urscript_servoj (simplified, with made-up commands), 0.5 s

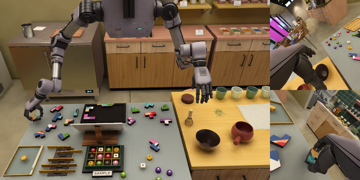R joints -36 42 91 -6 -49 97, 235 -605 51, 0 -1 -100, 40 -91 1, 45, tips 15 16 124, 23 76 125, 5 76 125, -12 43 55, -28 40 51. L joints -1 22 137 17 -97 16, 419 320 311, 0 0 -100, -100 0 0, 96, tips 15 12 123, 26 -105 124, 5 -106 125, -16 -106 122, -40 -102 103. Torso joints 607. Base. Camera 1284 -36 953, -82 4 -57, 6 100 -1
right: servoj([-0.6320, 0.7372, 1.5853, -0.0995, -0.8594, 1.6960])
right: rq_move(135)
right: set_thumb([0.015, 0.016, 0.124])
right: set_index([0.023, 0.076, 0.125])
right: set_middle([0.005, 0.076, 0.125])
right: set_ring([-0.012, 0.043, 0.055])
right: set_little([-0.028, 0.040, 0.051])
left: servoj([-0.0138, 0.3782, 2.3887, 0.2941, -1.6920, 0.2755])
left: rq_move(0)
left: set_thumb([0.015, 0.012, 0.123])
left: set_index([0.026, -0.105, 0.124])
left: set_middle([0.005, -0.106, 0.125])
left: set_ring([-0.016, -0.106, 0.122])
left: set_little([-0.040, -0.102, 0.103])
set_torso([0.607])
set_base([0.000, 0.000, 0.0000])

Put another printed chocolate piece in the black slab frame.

right: servoj([-0.8073, 0.6115, 1.7904, -0.3226, -0.7143, 1.5138])
right: rq_move(174)
right: set_thumb([0.016, 0.025, 0.123])
right: set_index([0.023, 0.072, 0.125])
right: set_middle([0.005, 0.071, 0.124])
right: set_ring([-0.012, 0.042, 0.055])
left: servoj([-0.0130, 0.3747, 2.3885, 0.2907, -1.6930, 0.2726])
